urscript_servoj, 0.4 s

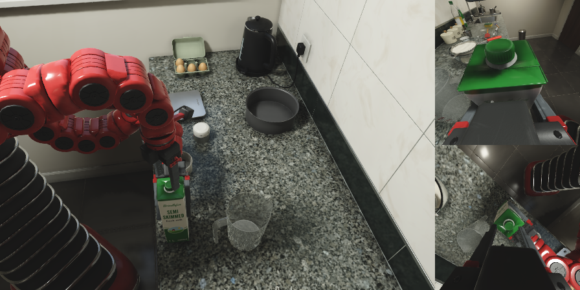R joints -23 35 -15 -1 7 -33 152, 541 260 282, 0 0 -100, -99 16 0, 48. L joints 51 4 -2 26 61 -37 -71, 553 248 139, 58 -65 -49, -74 -67 0, 67. Torso joints 870. Camera 879 -21 891, -37 54 -75, 81 58 1
servoj([-0.3946, 0.6061, -0.2642, -0.0124, 0.1243, -0.5775, 2.6579]) # right
rq_move(102) # right
servoj([0.8896, 0.0719, -0.0392, 0.4521, 1.0701, -0.6441, -1.2430]) # left
rq_move(42) # left
set_torso([0.870])

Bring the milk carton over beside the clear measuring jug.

servoj([-0.3993, 0.6008, -0.2621, -0.0147, 0.1150, -0.5696, 2.6559]) # right
servoj([0.8586, 0.0723, -0.0052, 0.4468, 1.1146, -0.6276, -1.2514]) # left
rq_move(73) # left
